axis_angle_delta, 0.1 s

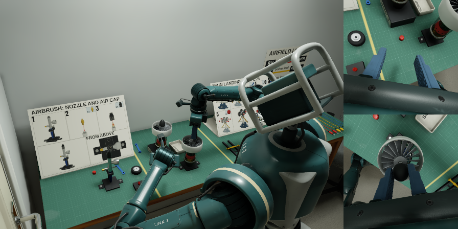R 439 -128 185, 1 0 -100, 53 -85 0, 27. L 441 54 125, 46 -54 -71, -76 -65 0, 52. Base. Camera -145 720 885, 56 -65 -51, -73 -68 7

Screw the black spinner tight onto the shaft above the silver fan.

right position: 0.4 0.2 -0.4; rotation: 0.64 -0.75 -0.19 0.1; gripper: 2.0
left position: 0.0 0.0 0.0
base: 0.0 0.0 0.0
